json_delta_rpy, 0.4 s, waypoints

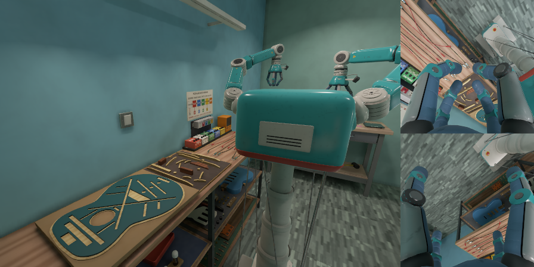R 372 -197 441, 0 0 -100, 0 100 0, 126, tips 0 -73 123, 72 0 123, 0 72 123, -72 0 123. L 487 148 521, 0 0 -100, 0 -100 0, 25, tips 0 19 123, 19 0 123, 0 -19 123, -19 0 123. Base. Camera -886 -62 556, 83 48 -28, 50 -87 -2

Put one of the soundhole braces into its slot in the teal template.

{"right": {"position": {"x": -1.3, "y": 1.0, "z": 0.5}}, "left": {"position": {"x": -1.5, "y": 0.8, "z": 0.4}, "thumb": {"thumb_x": 0.0, "thumb_y": -0.1, "thumb_z": 0.0}, "index": {"index_x": 0.3, "index_y": 0.0, "index_z": 0.1}, "middle": {"middle_x": 0.0, "middle_y": -0.1, "middle_z": 0.0}, "ring": {"ring_x": -0.3, "ring_y": 0.0, "ring_z": 0.1}}, "base": {"forward": -48.8, "left": -9.8, "turn_left": 6.7}}
